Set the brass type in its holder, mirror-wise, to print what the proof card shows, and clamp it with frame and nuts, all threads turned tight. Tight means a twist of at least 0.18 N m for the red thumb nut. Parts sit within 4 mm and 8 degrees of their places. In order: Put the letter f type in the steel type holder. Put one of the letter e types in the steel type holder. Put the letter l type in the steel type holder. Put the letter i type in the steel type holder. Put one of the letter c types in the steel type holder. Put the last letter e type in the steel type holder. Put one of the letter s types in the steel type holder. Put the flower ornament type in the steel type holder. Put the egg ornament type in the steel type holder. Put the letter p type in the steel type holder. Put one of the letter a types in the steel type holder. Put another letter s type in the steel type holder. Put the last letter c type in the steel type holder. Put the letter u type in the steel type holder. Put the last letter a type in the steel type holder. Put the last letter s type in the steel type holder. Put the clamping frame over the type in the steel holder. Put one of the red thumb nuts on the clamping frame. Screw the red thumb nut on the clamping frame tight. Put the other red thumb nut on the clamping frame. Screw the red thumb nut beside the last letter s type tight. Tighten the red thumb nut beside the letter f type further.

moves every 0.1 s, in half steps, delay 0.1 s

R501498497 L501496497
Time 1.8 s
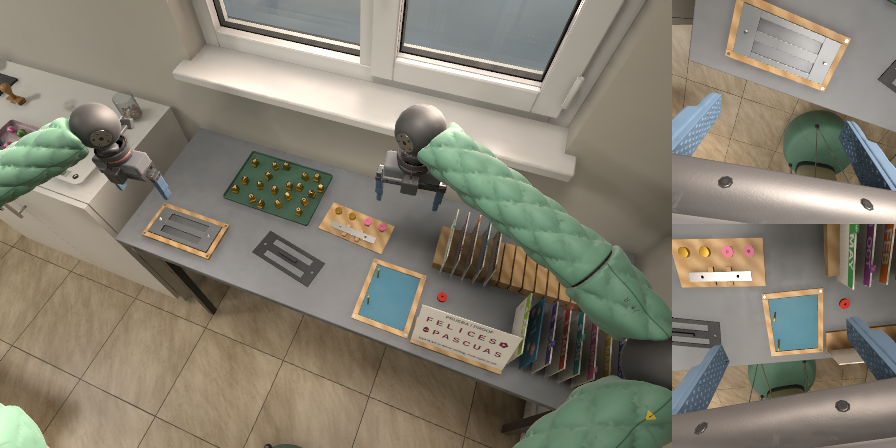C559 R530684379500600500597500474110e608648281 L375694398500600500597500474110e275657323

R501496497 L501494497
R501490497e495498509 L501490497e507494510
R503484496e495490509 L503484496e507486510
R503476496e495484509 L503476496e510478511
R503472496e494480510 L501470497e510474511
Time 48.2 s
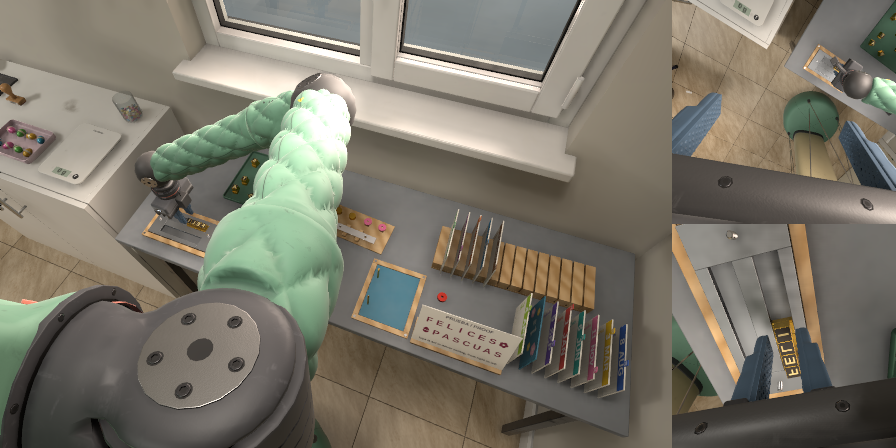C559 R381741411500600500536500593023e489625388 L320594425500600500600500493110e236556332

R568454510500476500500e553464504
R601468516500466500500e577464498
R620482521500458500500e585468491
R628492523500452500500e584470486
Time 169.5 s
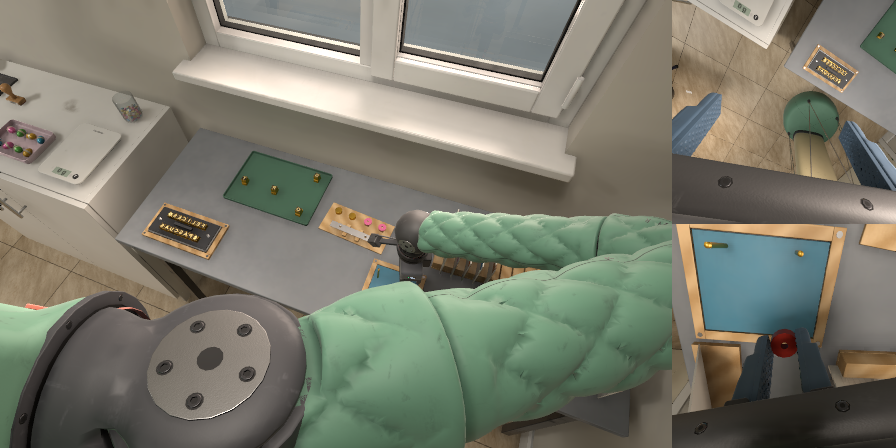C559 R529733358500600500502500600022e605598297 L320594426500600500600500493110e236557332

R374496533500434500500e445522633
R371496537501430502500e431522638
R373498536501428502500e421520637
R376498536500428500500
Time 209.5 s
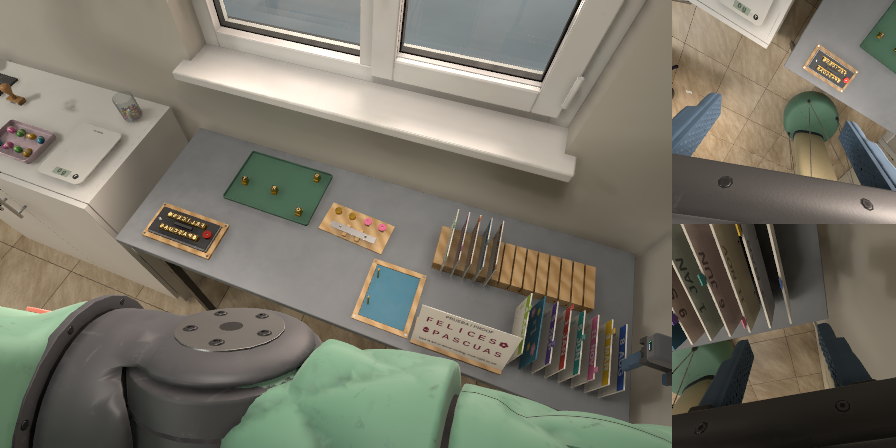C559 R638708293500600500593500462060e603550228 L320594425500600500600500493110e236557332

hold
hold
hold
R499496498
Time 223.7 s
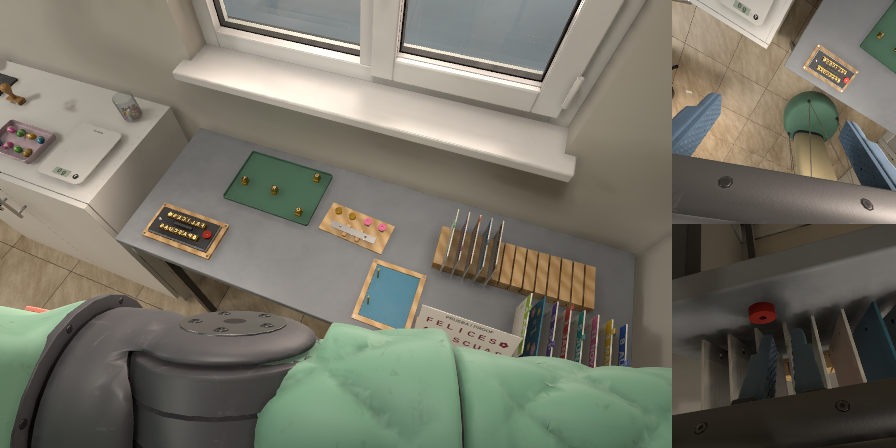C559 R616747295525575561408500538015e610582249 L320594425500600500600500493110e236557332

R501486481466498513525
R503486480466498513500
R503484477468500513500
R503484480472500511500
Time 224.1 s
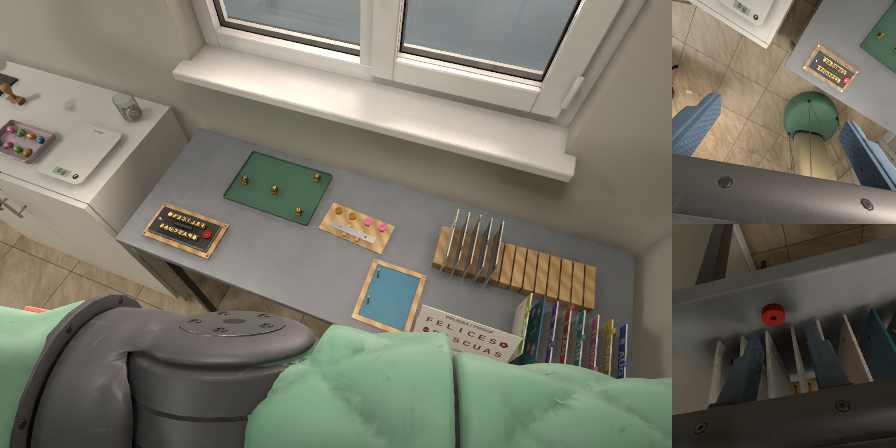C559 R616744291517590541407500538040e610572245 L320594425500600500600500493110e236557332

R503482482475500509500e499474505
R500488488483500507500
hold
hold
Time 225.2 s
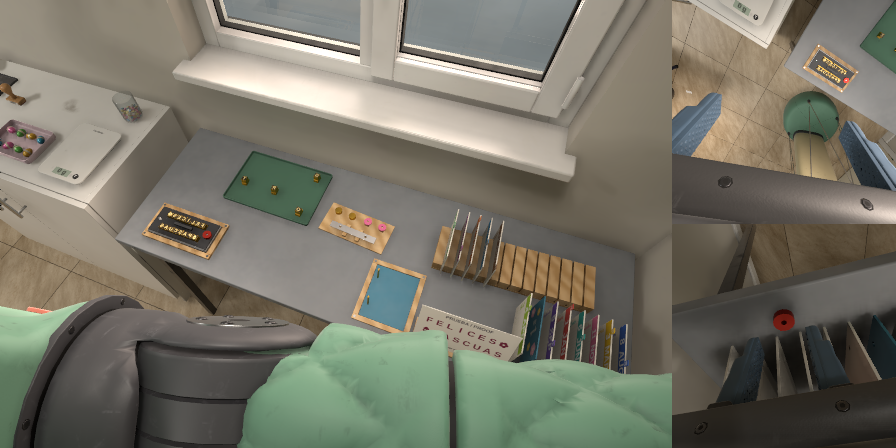C559 R617742288511596527407500538040e609566245 L320594425500600500600500493110e236557332

R498500497
R500512500
R503528505
R503540510
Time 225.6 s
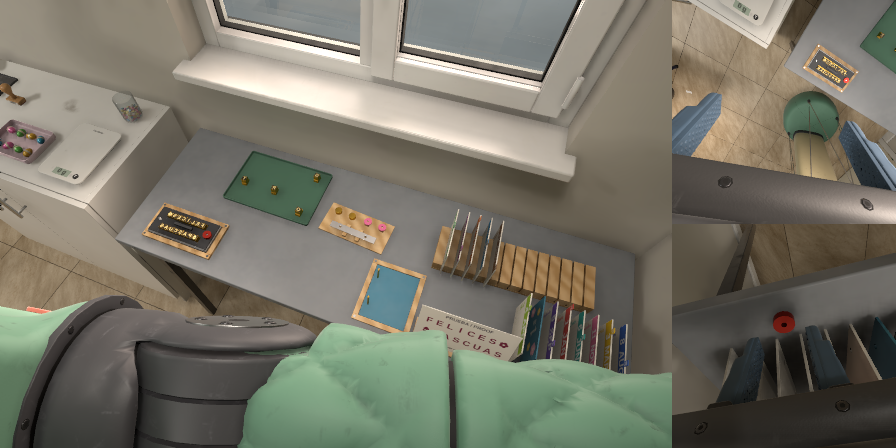C559 R617744289511596527407500538040e609568245 L320594425500600500600500493110e236557332

R503542510
R503534505
R501522502
R500510500
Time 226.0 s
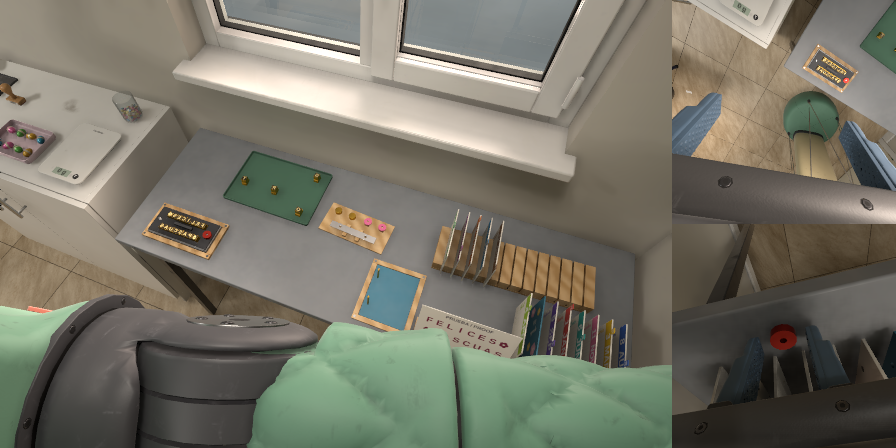C559 R618753291511596527407500538040e610576249 L321594425500600500600500493110e236557332

hold
hold
R500498496500500500460
R500498496
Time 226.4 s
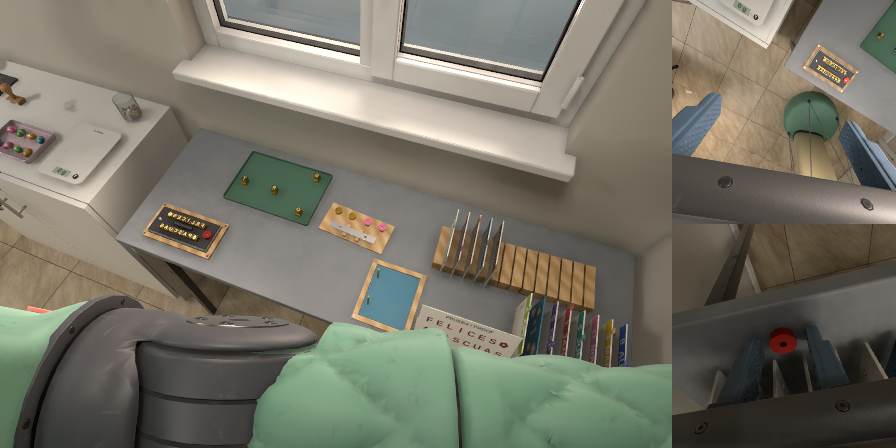C559 R618754291511596527407500538040e610578250 L320594425500600500600500493110e236557332

hold
hold
hold
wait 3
R496476489
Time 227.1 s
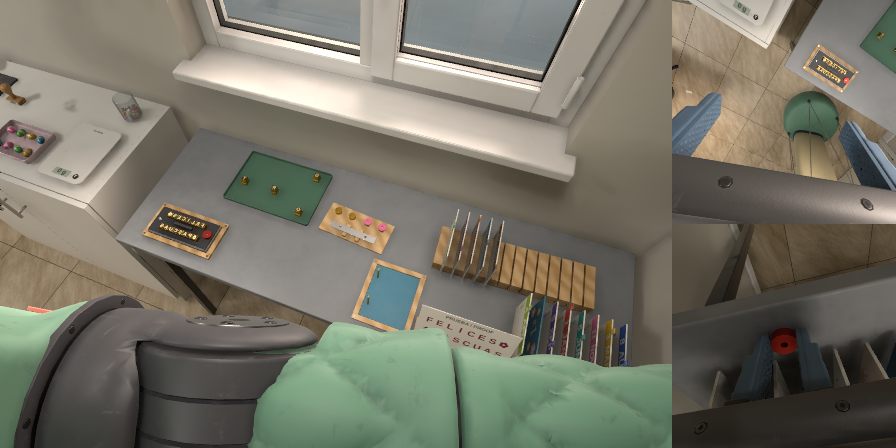C559 R618754291511596527407500538023e610578250 L320594425500600500600500493110e236557332

R493450479
R487420473
R481400471
R477386472
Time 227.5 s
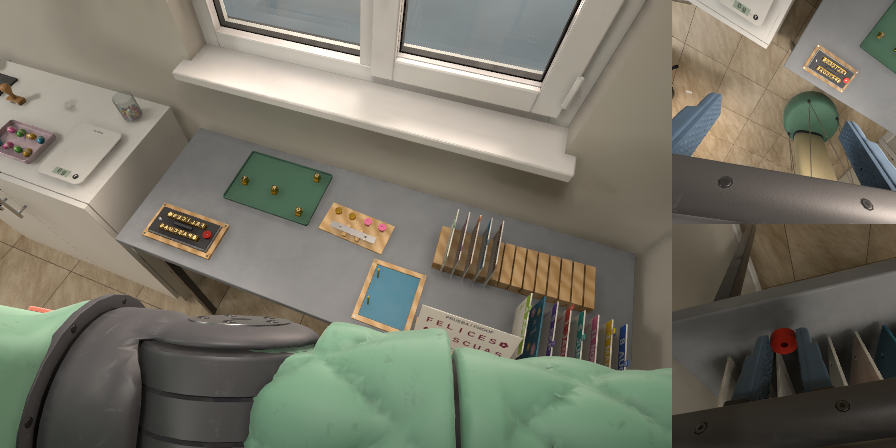C559 R617744288511596526407500538023e610569246 L321594425500600500600500493110e236557332

R468386477
R449400495
R428422511
R404450529e494462526
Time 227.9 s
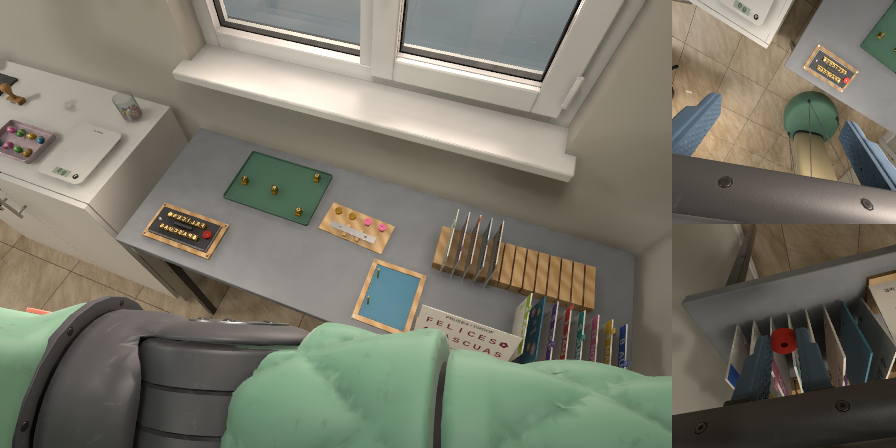C559 R610721284511596527407500538023e605546242 L320594425500600500600500493110e236557332

R386470542501498502500e502488536
R383488548501492502500
R381496549500488500500
R379498550500486500500
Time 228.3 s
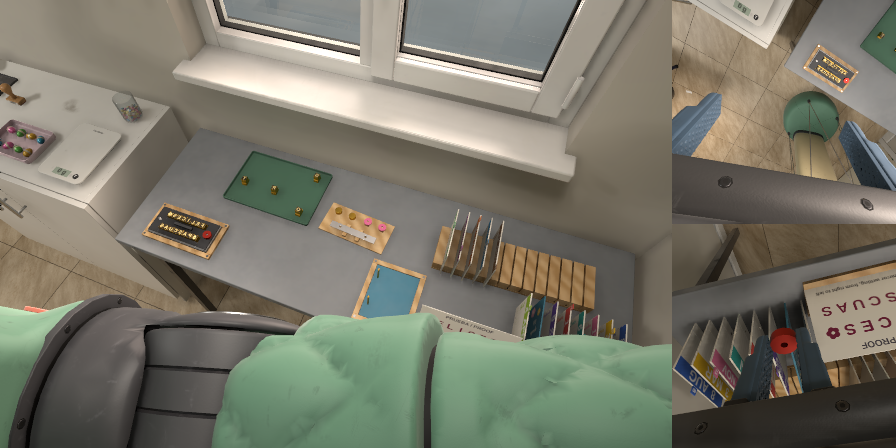C559 R587714293510596527406500535023e605542248 L320594425500600500600500493110e236557333

R381498549500486500500
R378496553503484501500
R377496551503482501500
R379498550500482500500
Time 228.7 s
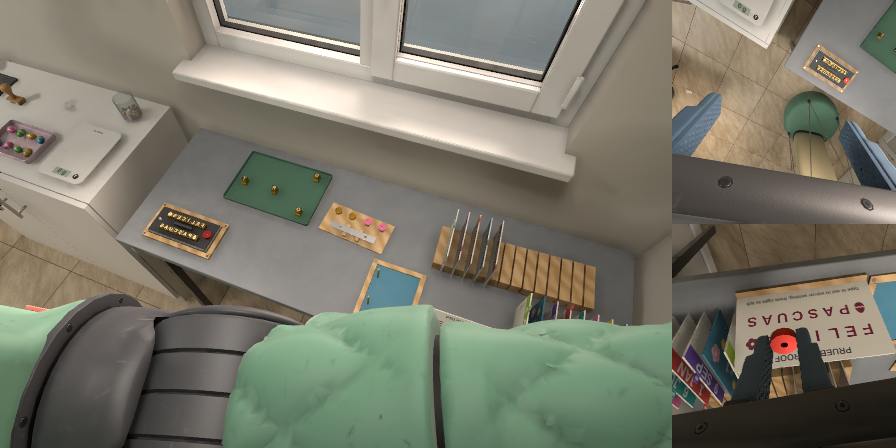C559 R562714304507596528403500525023e608551256 L320594425500600500600500493110e236557332

R380498552500482500500
R378498553501480502500
R383498553501480502500
R383498553500480500500
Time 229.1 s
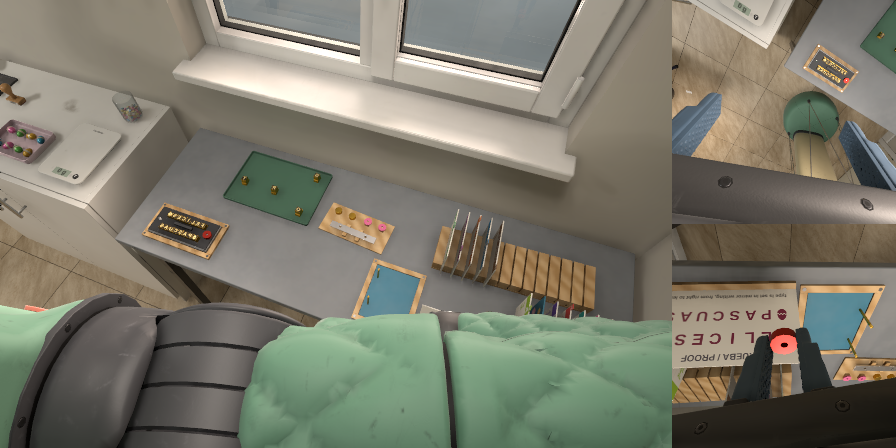C559 R536714316503596529401500511023e611572257 L320594425500600500600500493110e236557332

R383500553500478500500
R382500556502478499500e480664514
R381502558503478501500
R381502561501478502500
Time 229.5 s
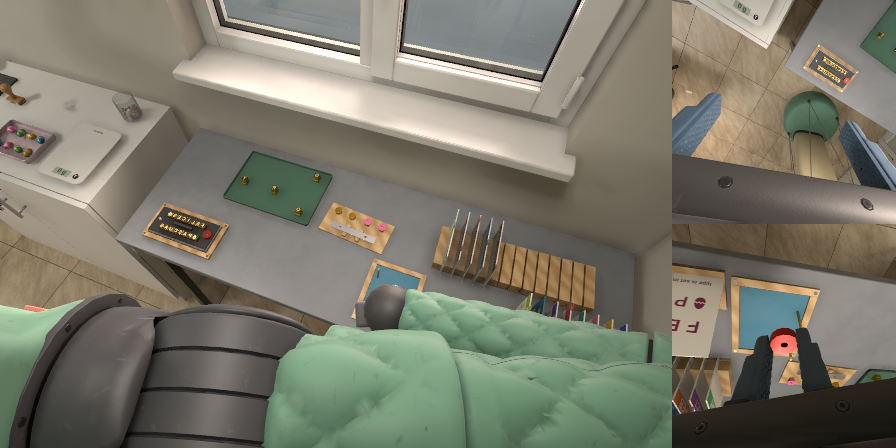C559 R511715328499596529400500496023e608604257 L320594425500600500600500493110e236557332

R382504560500478500500
R382504560500476500500
R385504561502476499500
R390504561502478499500
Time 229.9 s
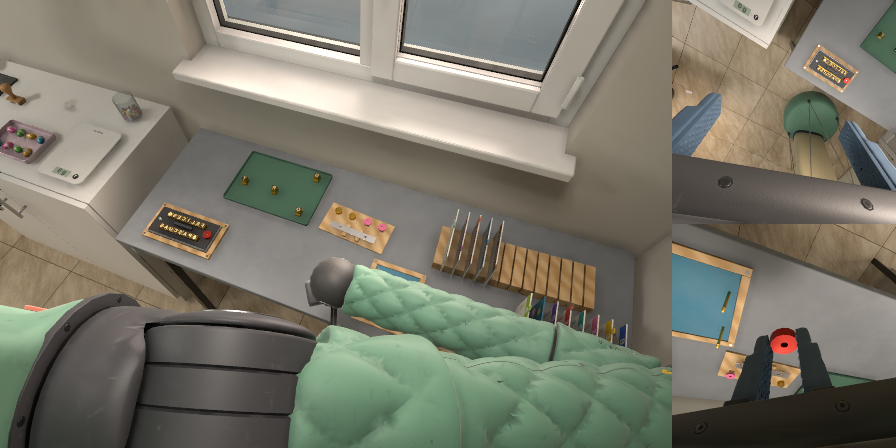C559 R485716341494596528402500479023e597638268 L320594425500600500600500493110e236557332

R386506563501478502500
R386506563501476502500
R386506563500476500500
R388506562500478500500e402578595
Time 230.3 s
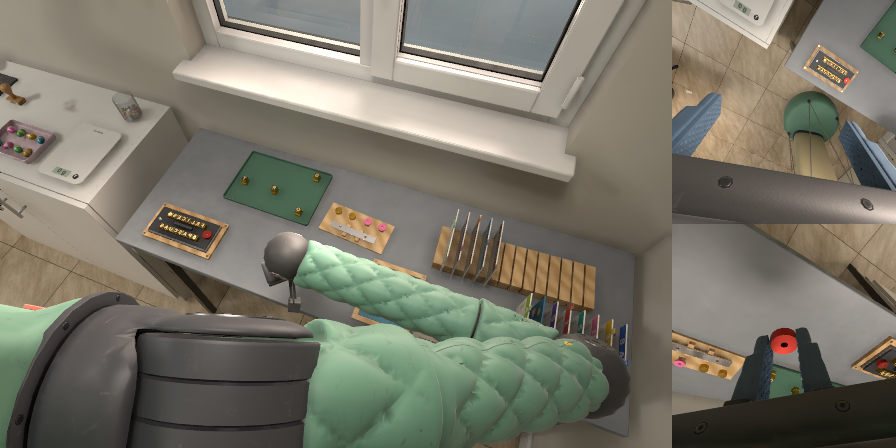C559 R461718355489596527407500462023e580662285 L320594425500600500600500493110e236557332

R389506563501478502500e400568591
R392506561501478502500e402554590
R390506561500478500500e399544594
R388504562500478500500e397534593
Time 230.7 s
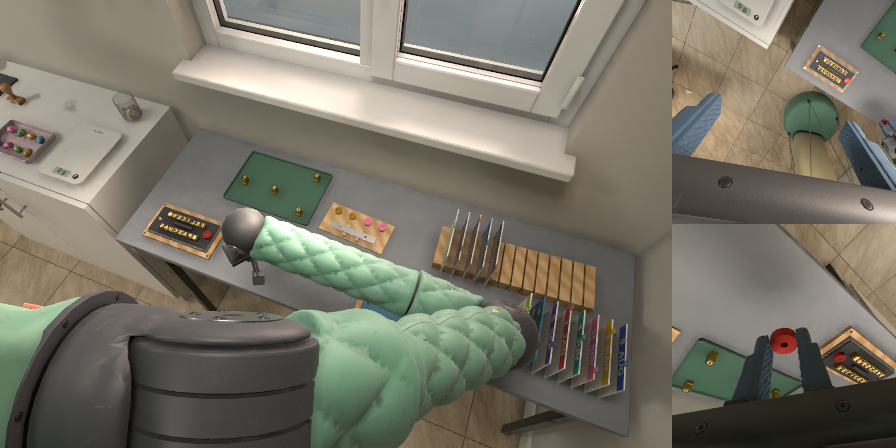C559 R437720369485596525415500447023e560676304 L319594425500600500600500493110e236557332

R391504560500480500500e400526587
R392504561501480502500e398520583
R392506561501480502500e398514579
R388506562501480502500e392508580
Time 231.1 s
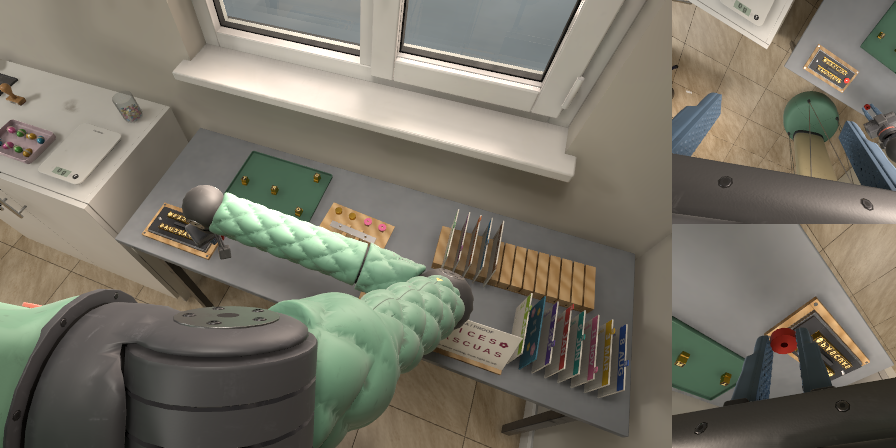C559 R412721383482596522424500435023e538682322 L319594425500600500600500493110e236557332

R392504561503482501500e393502575
R390504561501484502500e389496572
R388504562500484500500e385492568
R392506561500486500500e386488563
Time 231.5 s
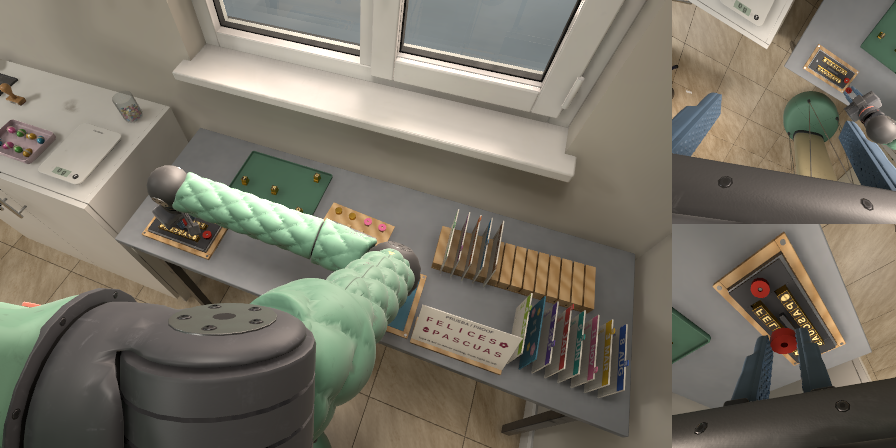C559 R387723397479596519434500425023e516683338 L319594425500600500600500493110e236557332

R396512559501486502500e391480560
R413526550503488501500e418458570
R432542539503492501500e440442576
R465548523e461462548
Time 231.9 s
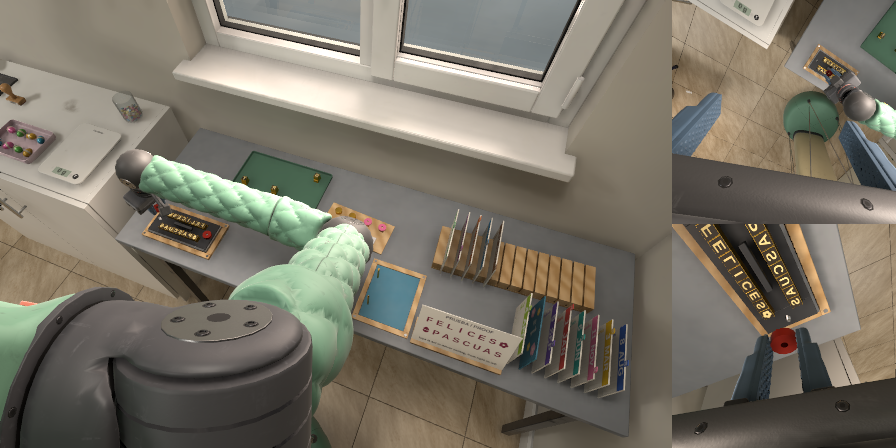C559 R365727409477596517442500418023e495678352 L319594425500600500600500493110e236556332

R489542509
R500528500
hold
R502498496500500500500
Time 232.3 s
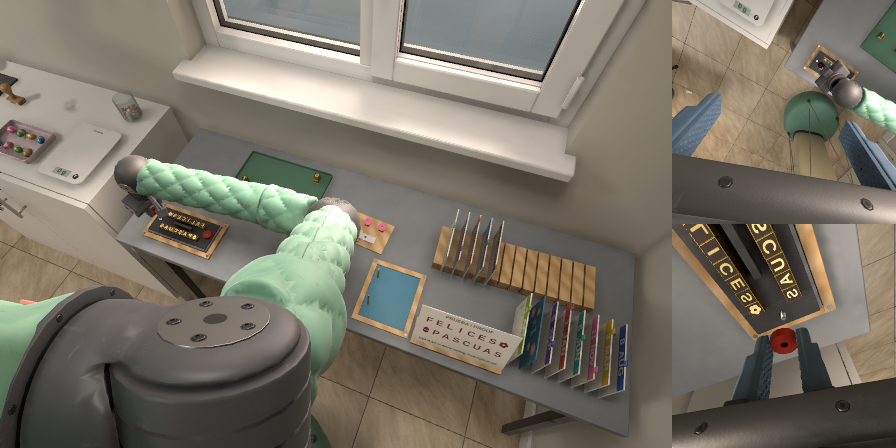C559 R359736413477596517444501417023e490674357 L320594425500600500600500493110e236556332

hold
hold
R502496499
R504496500
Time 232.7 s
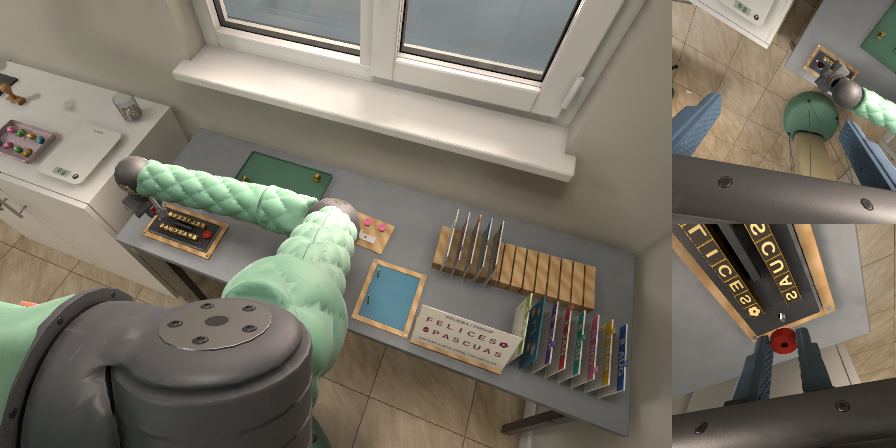C559 R359737413477596517444501417023e490674357 L319594425500600500600500493110e236556332

R504494500
hold
hold
hold
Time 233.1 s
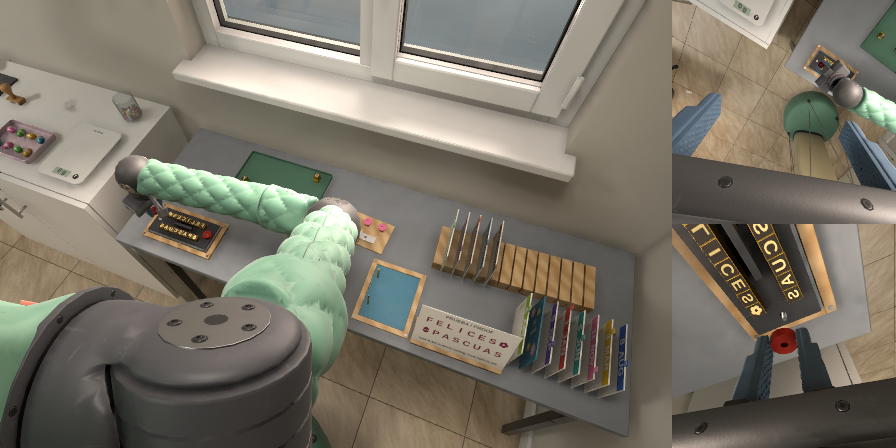C559 R360736413477596517444501417023e490674357 L320594425500600500600500493110e236556332

R492516502e479486516
R483534507e471478526
R488536507e470486517
R498530501e480500502
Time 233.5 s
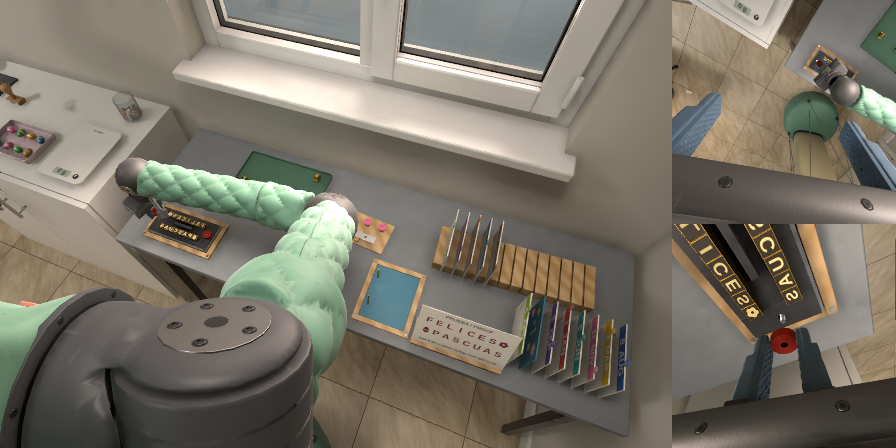C559 R358740414477596517444501417023e488672360 L320594425500600500600500493110e236556332

R503520498
R502512496
hold
hold
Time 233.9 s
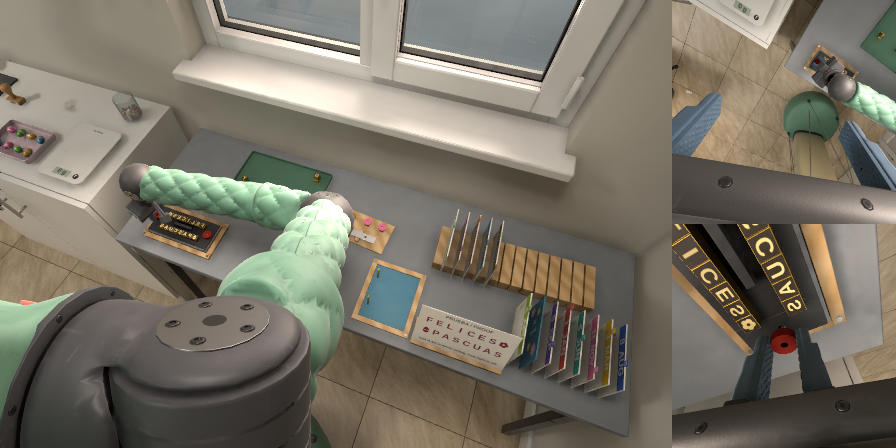C559 R357745414477596517444500417023e487672359 L320594425500600500600500493110e236556332

R502498499
hold
hold
hold
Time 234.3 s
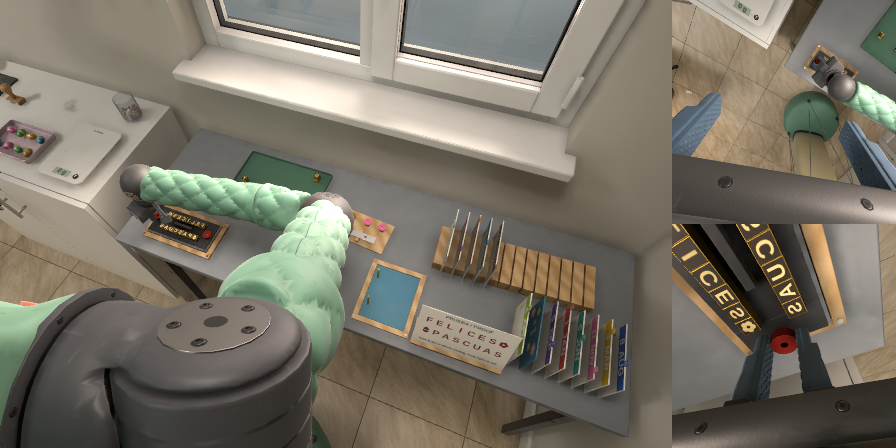C559 R357746414477596517444501417023e487672359 L320594425500600500600500493110e236556332

R502500496
R502502496
R501502497
hold
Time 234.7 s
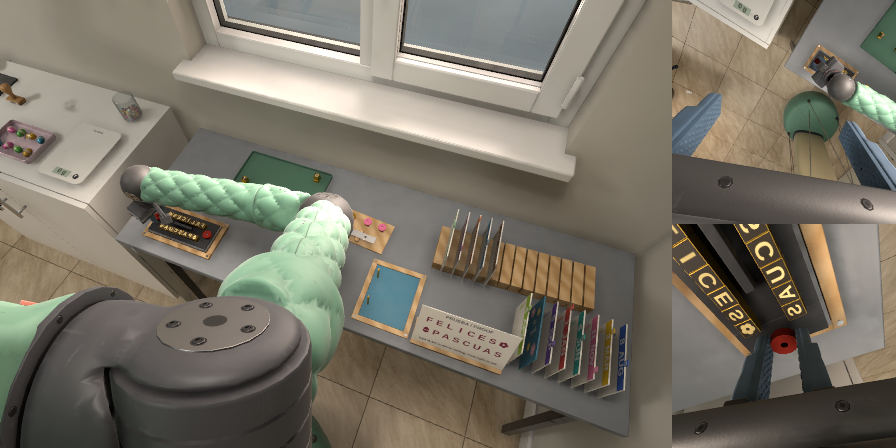C559 R357747414477596517444501417023e487672359 L320594425500600500600500493110e236556332

hold
hold
R501498497
R501500497500500500512
hold
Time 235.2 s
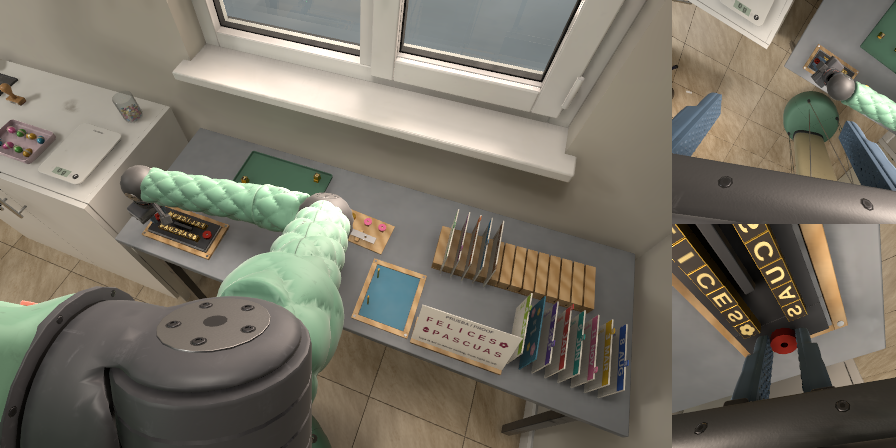C559 R357747414477596517444501417023e487672359 L320594425500600500600500493110e236556332

R501498497
hold
R502498499499500498500
R503496498490500487500
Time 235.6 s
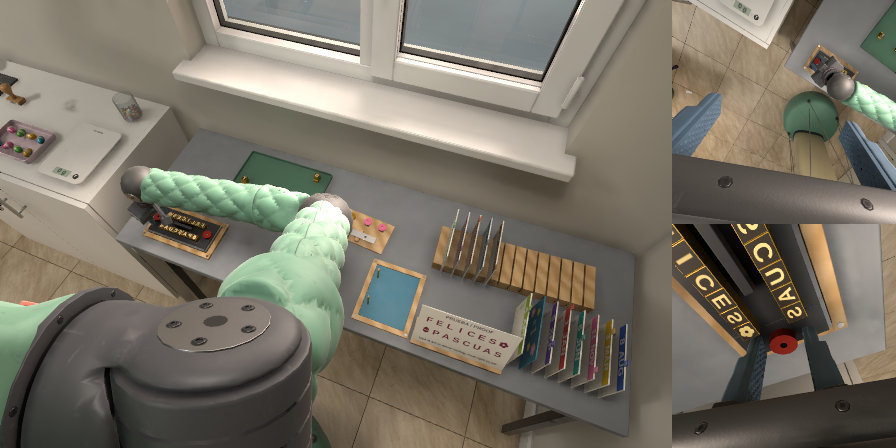C559 R357747414477596516444500417035e486672359 L320594425500600500600500493110e236556332

R502496499483500475500
R499494498479500468500
R501496497479500471465
R502494499487500482500
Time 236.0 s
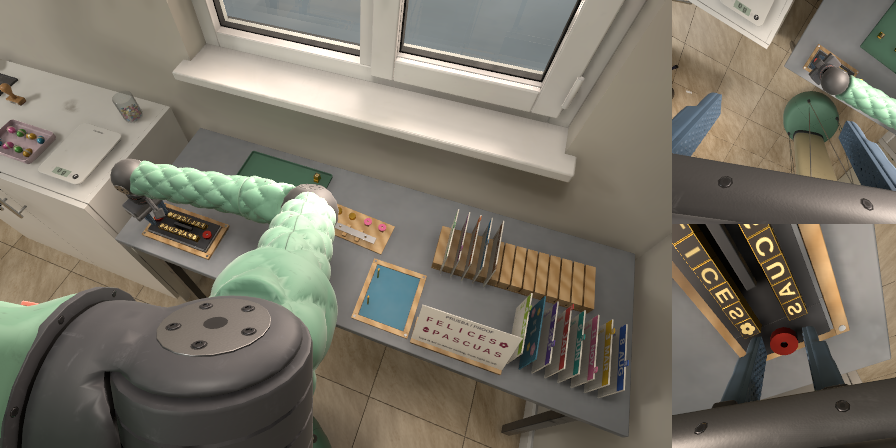C559 R357748414492599506444501417035e477668363 L320594425500600500600500493110e236556332

hold
R505496497499500498500
hold
R504498495
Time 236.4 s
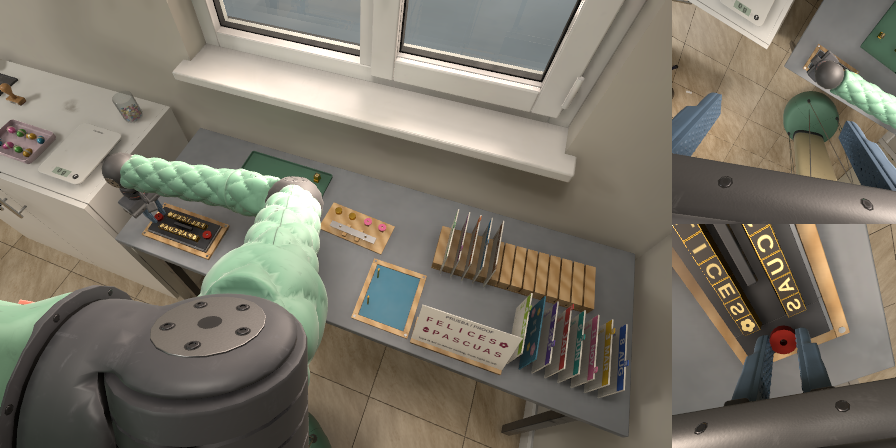C559 R357747414500600500444500417023e472666365 L319594425500600500600500493110e236556332

R502500496500508500500
R502500496500546500500
R502500496500586500500
R502500496500606500500
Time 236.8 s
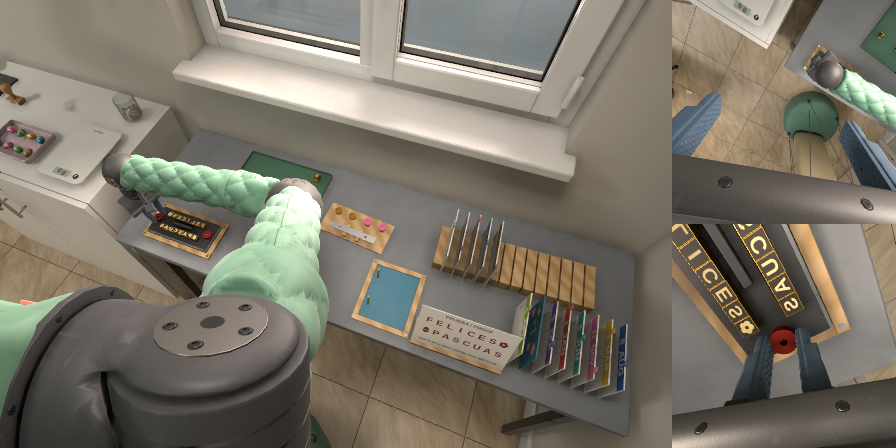C559 R357747414500600500433500426022e472668364 L320594425500600500600500493110e236556332

R502500496501610502500
R502498496501610502500
R502498496501614502500
R501498495498614501500
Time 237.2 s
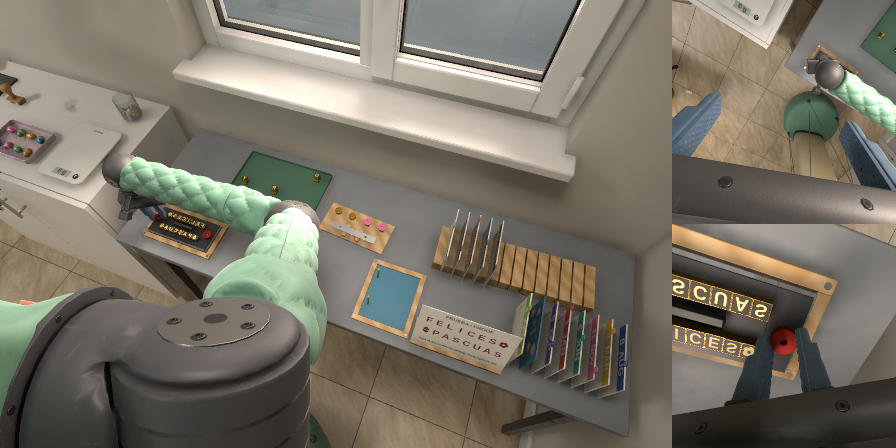C559 R357747415500600501400500495022e469676356 L320594425500600500600500493110e236556332

R500498496499610503500e457540449
R500498496501610502500
R500498496501614502500
R498498497499614503500
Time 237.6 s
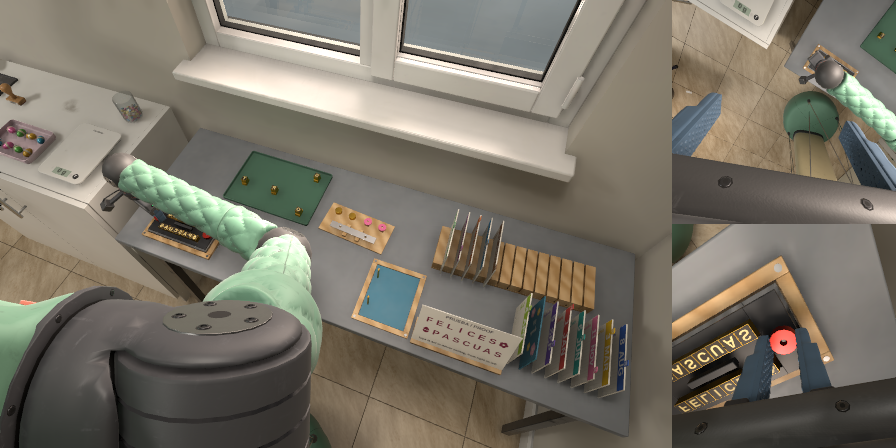C559 R358747415501600501428500570022e464685345 L320594425500600500600500493110e236556332

R498498497499612503500
R498498497501612502500
R499498498502612503500
R499498498502608503500e451512463
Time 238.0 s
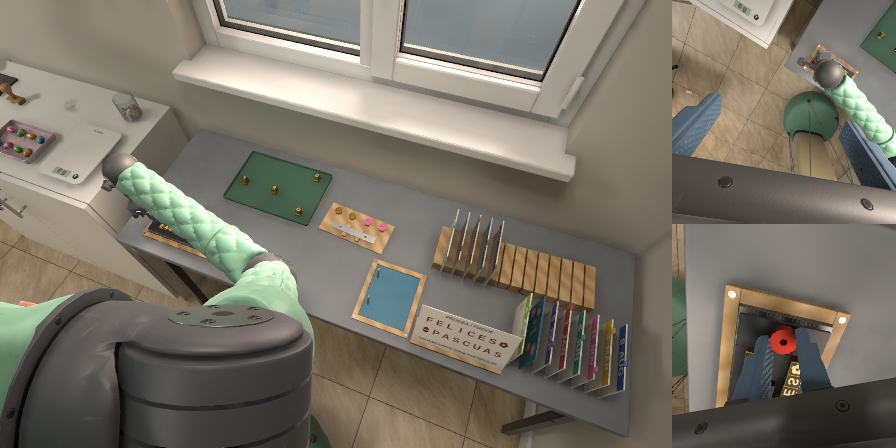C559 R358747414501600500512500599022e454693331 L320594425500600500600500493110e236556332

R499498498501600502500e472500491
R499498498501598502500e484494504
R499498498501598502500e489494509
R500498500501598502500e493492511
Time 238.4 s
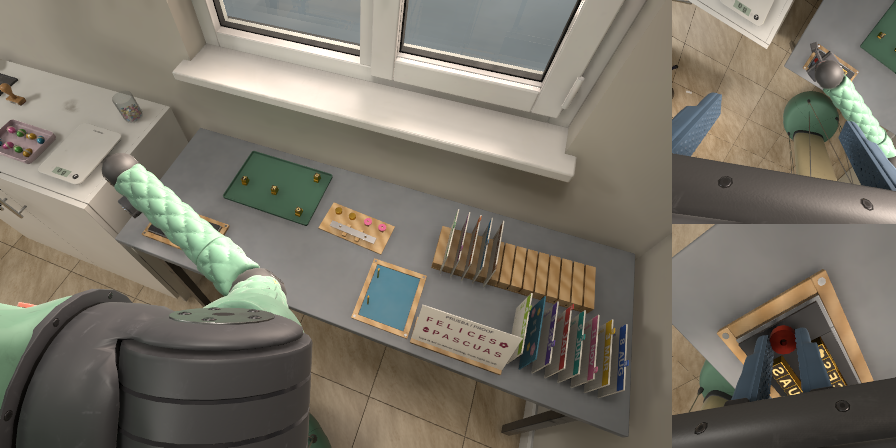C559 R358747414501600500570499572022e451694328 L320594425500600500600500493110e236556333

R500498500501596502500e488494507
R500498500501596502500e487494505
R500498500503598501500e489494504
R500498500503592501500e491492508
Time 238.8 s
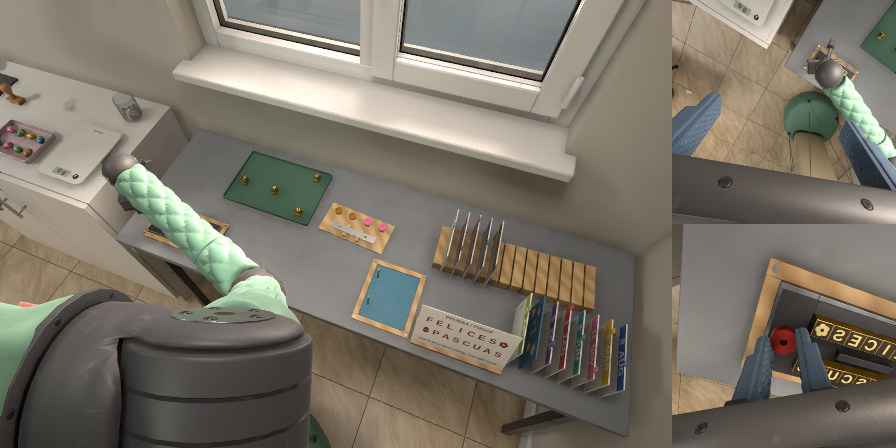C559 R358748414501600499600499507022e451694328 L320594425500600500600500493110e236556333

R500498500503566501500e492492509
R502498499501528502500
hold
hold
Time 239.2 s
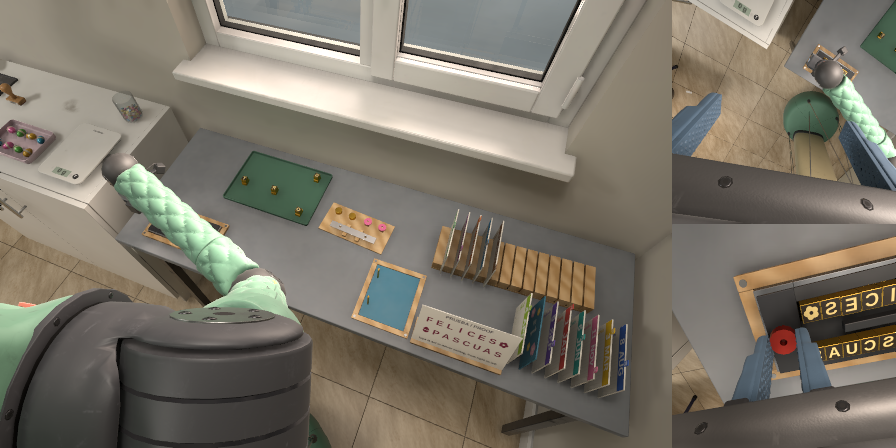C559 R357748414500600500592500462022e451694328 L320594425500600500600500493110e236556333

R503498501503498501513
hold
hold
R501496497500500500500
